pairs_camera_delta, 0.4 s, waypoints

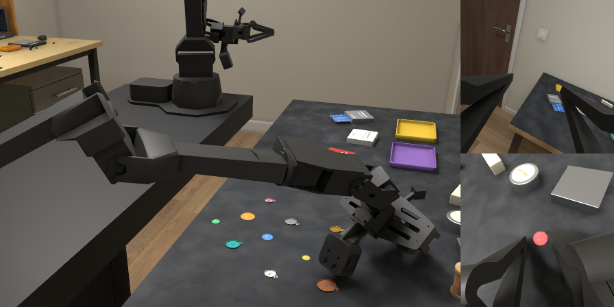R 278 136 751, 60 54 59, 49 34 -80, 28. L 114 -345 1401, 99 10 -5, -8 33 -94, 66. Camera 430, -1 -92 -39

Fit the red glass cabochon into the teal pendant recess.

R: position x=-4 y=-2 z=-1 rotation rx=+0.0 ry=-0.1 rz=+0.9 grip=-1 | L: position x=+0 y=+0 z=+0 rotation rx=+0.0 ry=-0.1 rz=+0.1
